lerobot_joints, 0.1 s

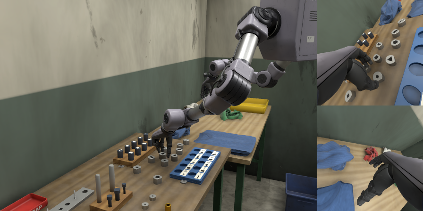R joints 31 -10 76 163 78 -167, 623 -92 207, -13 -1 -99, 97 -19 -12, 96, tips 15 -12 123, 26 105 124, 5 106 125, -16 106 122, -40 102 103. L joints -37 44 101 33 -24 8, 290 476 66, 0 0 -100, -100 9 0, 52, tips 15 -13 124, 24 -80 126, 5 -80 125, -11 -40 66, -27 -38 59. Torso joints 678. Base. Camera -702 1149 585, 82 -53 -24, -54 -84 0
{"right_j1.pos": 30.6, "right_j2.pos": -9.7, "right_j3.pos": 75.6, "right_j4.pos": 162.8, "right_j5.pos": 77.6, "right_j6.pos": -167.5, "right_grip.pos": 100, "right_thumb_x.pos": 15.0, "right_thumb_y.pos": -12.1, "right_thumb_z.pos": 123.1, "right_index_x.pos": 25.9, "right_index_y.pos": 105.4, "right_index_z.pos": 124.4, "right_middle_x.pos": 5.0, "right_middle_y.pos": 106.3, "right_middle_z.pos": 125.3, "right_ring_x.pos": -16.1, "right_ring_y.pos": 106.2, "right_ring_z.pos": 121.7, "right_little_x.pos": -39.7, "right_little_y.pos": 102.0, "right_little_z.pos": 103.2, "left_j1.pos": -37.0, "left_j2.pos": 43.7, "left_j3.pos": 101.4, "left_j4.pos": 33.3, "left_j5.pos": -24.5, "left_j6.pos": 8.0, "left_grip.pos": 54, "left_thumb_x.pos": 15.3, "left_thumb_y.pos": -12.9, "left_thumb_z.pos": 124.3, "left_index_x.pos": 23.5, "left_index_y.pos": -80.4, "left_index_z.pos": 125.7, "left_middle_x.pos": 5.0, "left_middle_y.pos": -79.7, "left_middle_z.pos": 125.3, "left_ring_x.pos": -11.3, "left_ring_y.pos": -40.0, "left_ring_z.pos": 66.3, "left_little_x.pos": -27.1, "left_little_y.pos": -37.7, "left_little_z.pos": 59.4, "t1.pos": 678.2, "forward.pos": 0.0, "left.pos": 0.0, "turn_left.pos": 0.0}

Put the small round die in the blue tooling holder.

{"right_j1.pos": 30.6, "right_j2.pos": -9.8, "right_j3.pos": 75.6, "right_j4.pos": 162.7, "right_j5.pos": 77.5, "right_j6.pos": -167.5, "right_grip.pos": 100, "right_thumb_x.pos": 15.0, "right_thumb_y.pos": -12.0, "right_thumb_z.pos": 123.1, "right_index_x.pos": 25.9, "right_index_y.pos": 105.4, "right_index_z.pos": 124.4, "right_middle_x.pos": 5.0, "right_middle_y.pos": 106.3, "right_middle_z.pos": 125.3, "right_ring_x.pos": -16.1, "right_ring_y.pos": 106.2, "right_ring_z.pos": 121.8, "right_little_x.pos": -39.7, "right_little_y.pos": 102.0, "right_little_z.pos": 103.2, "left_j1.pos": -35.6, "left_j2.pos": 42.0, "left_j3.pos": 99.3, "left_j4.pos": 35.7, "left_j5.pos": -24.4, "left_j6.pos": 3.6, "left_grip.pos": 49, "left_thumb_x.pos": 15.3, "left_thumb_y.pos": -17.9, "left_thumb_z.pos": 123.8, "left_index_x.pos": 23.6, "left_index_y.pos": -77.8, "left_index_z.pos": 125.2, "left_middle_x.pos": 5.0, "left_middle_y.pos": -77.6, "left_middle_z.pos": 124.8, "left_ring_x.pos": -11.2, "left_ring_y.pos": -40.0, "left_ring_z.pos": 65.3, "left_little_x.pos": -26.7, "left_little_y.pos": -37.8, "left_little_z.pos": 59.3, "t1.pos": 678.3, "forward.pos": -0.3, "left.pos": 0.0, "turn_left.pos": 0.0}
